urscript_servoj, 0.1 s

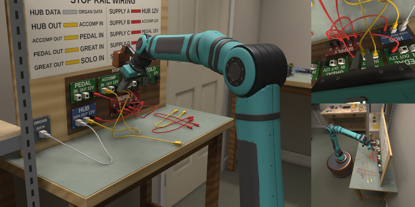R joints 32 5 91 19 50 -33, 750 -359 1043, 61 -8 -79, 12 99 -1, 12. Base. Camera -80 788 1374, 49 -83 -27, -86 -51 1
servoj([0.5534, 0.0848, 1.5806, 0.3370, 0.8782, -0.5711])
rq_move(228)
set_base([0.000, 0.000, 0.0000])

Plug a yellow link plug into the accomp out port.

servoj([0.5519, 0.0900, 1.5797, 0.3376, 0.8731, -0.5710])
rq_move(252)
set_base([0.000, 0.000, 0.0002])
